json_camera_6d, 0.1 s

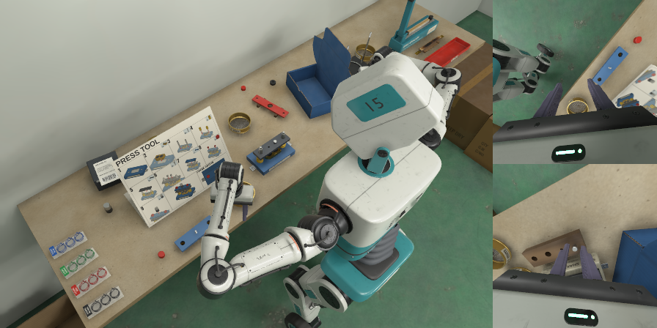R 550 -343 1860, -4 39 92, -99 13 -9, 28. L -44 174 1335, 0 58 82, -100 -6 4, 64. Base. Camera 2172, 0 -58 -82
{"right": {"position": [0.550, -0.343, 1.860], "rotation": [0.153, 0.910, -0.385, -0.988, 0.126, -0.094], "gripper": 0.028}, "left": {"position": [-0.044, 0.174, 1.335], "rotation": [-0.075, 0.814, -0.575, -0.997, -0.061, 0.044], "gripper": 0.064}, "base": [0.000, 0.000, 0.000]}

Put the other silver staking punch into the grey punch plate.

{"right": {"position": [0.551, -0.342, 1.862], "rotation": [0.153, 0.910, -0.384, -0.987, 0.126, -0.095], "gripper": 0.028}, "left": {"position": [-0.044, 0.175, 1.335], "rotation": [-0.075, 0.814, -0.575, -0.997, -0.061, 0.044], "gripper": 0.064}, "base": [0.000, 0.000, 0.000]}
